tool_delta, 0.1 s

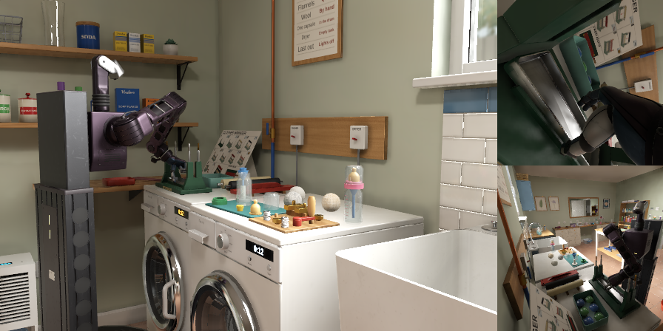R -306 259 2107, 27 90 -35, 85 -5 52, 66, tips 13 0 104, 20 79 106, 5 79 105, -8 34 54, -18 33 49. Base. Camera 1157, 0 9 100, 100 0 0

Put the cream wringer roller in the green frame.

R500500496t500500500i500500500m500501499r500500501l500500500 B500500500
